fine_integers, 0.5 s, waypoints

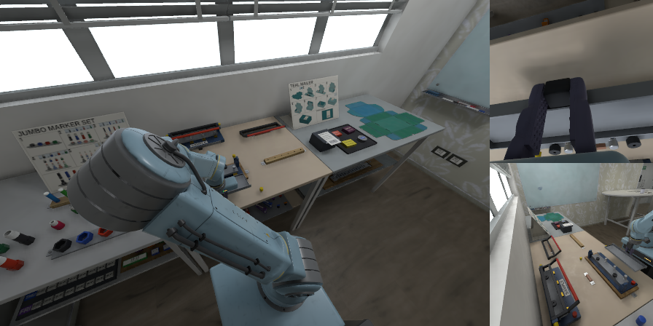R 387 105 91, 0 -1 -100, 3 100 -1, 22. Head -23 46. Camera 14 153 669, 64 -28 -72, -40 -92 0
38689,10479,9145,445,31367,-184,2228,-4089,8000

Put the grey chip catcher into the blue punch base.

38105,11376,2843,458,31374,-150,1259,-4076,8004
